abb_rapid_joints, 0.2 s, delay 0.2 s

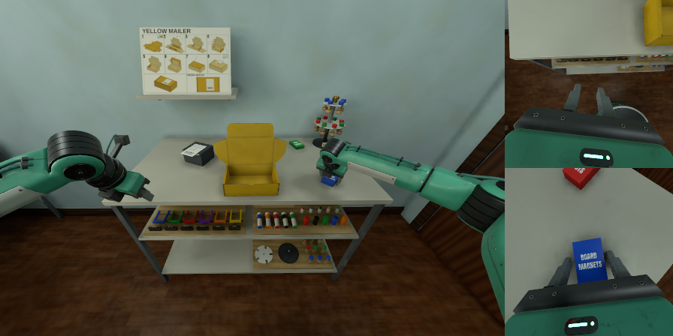R joints 87 44 -92 83 58 -82 84, 750 -360 821, 37 -33 -87, -65 -76 1, 68. L joints 78 71 -60 131 78 -93 46, 498 320 951, 43 -1 -90, -19 -98 -8, 32. Torso joints 491. Base. Head 0 35. Camera 143 0 1299, 82 0 -58, 0 -100 0
T_ROB_R: MoveAbsJ [86.6,43.7,-91.7,83.4,58.0,-81.8,83.9], vmax, fine, tool0;
T_ROB_R: g_MoveTo 68.0;
T_ROB_L: MoveAbsJ [78.5,70.5,-60.1,131.5,78.0,-93.4,45.6], vmax, fine, tool0;
T_ROB_L: g_MoveTo 32.0;
Set_torso [491.1];
Set_base [0.0,0.0,0.0];
Set_head [-0.1,34.9];

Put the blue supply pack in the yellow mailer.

T_ROB_R: MoveAbsJ [86.6,43.7,-91.7,83.4,58.0,-81.9,83.9], vmax, fine, tool0;
T_ROB_R: g_MoveTo 62.0;
Set_base [0.1,0.0,0.0];
Set_head [-0.2,35.0];
